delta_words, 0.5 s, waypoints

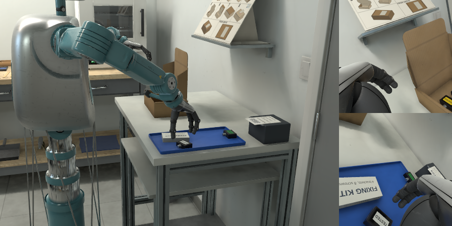R 55 458 1213, 0 100 0, 77 0 64, 72, tips 15 3 125, 21 90 126, 4 90 126. L -149 329 1888, 27 88 -40, -96 26 -8, 80, tips 15 1 124, 21 -94 125, 4 -94 126. Base. Camera 1442, 0 30 95, 100 -1 0

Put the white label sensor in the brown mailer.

R down 42 tipaway 0 close 13t500506500i500494500m500491500 L near 1 open 1t500500500i500500500m501500499 B500501500
